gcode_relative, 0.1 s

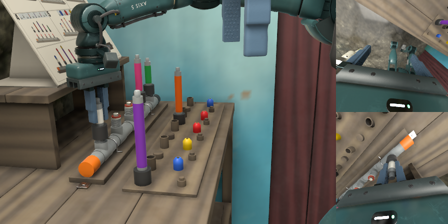R 600 -162 120, 0 0 -100, 68 73 0, 19. L 367 224 321, 0 0 -100, 0 -100 0, 110. Base. Camera 453 629 365, -1 -96 -29, -100 2 -4

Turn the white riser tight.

T1 G91 G1 X-0.1 Y-0.4 Z-0.3 A0.0 B0.0 C-11.5 S0.0
